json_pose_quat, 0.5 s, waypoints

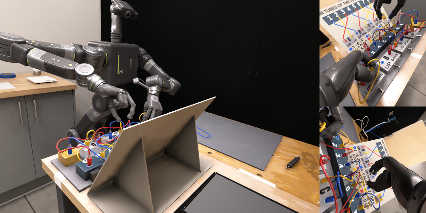R 402 -419 1020, 52 -25 -82, 80 47 37, 27, tips 15 26 124, 24 68 125, 6 68 126, -10 40 66, -21 39 60. L 371 -217 923, -14 -31 -94, -76 64 -10, 1, tips 18 -40 123, 23 -52 124, 6 -60 125, -10 -43 57, -22 -41 52. Base. Camera 818 -949 1292, -43 84 -32, 87 48 8
{"right": {"position": [0.402, -0.419, 1.020], "rotation": [0.301, 0.515, 0.802, 0.040], "gripper": 0.027, "thumb": [0.015, 0.026, 0.124], "index": [0.024, 0.068, 0.125], "middle": [0.006, 0.068, 0.126], "ring": [-0.010, 0.040, 0.066], "little": [-0.021, 0.039, 0.060]}, "left": {"position": [0.371, -0.217, 0.923], "rotation": [0.128, 0.408, -0.897, 0.112], "gripper": 0.001, "thumb": [0.018, -0.040, 0.123], "index": [0.023, -0.052, 0.124], "middle": [0.006, -0.060, 0.125], "ring": [-0.010, -0.043, 0.057], "little": [-0.022, -0.041, 0.052]}, "base": [0.000, 0.000, 0.000]}

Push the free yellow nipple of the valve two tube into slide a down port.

{"right": {"position": [0.402, -0.419, 1.021]}, "left": {"position": [0.374, -0.213, 0.950], "rotation": [0.130, 0.410, -0.896, 0.111], "gripper": 0.029, "thumb": [0.015, -0.024, 0.125], "index": [0.024, -0.068, 0.126], "middle": [0.006, -0.069, 0.125], "ring": [-0.010, -0.040, 0.069], "little": [-0.021, -0.038, 0.059]}}
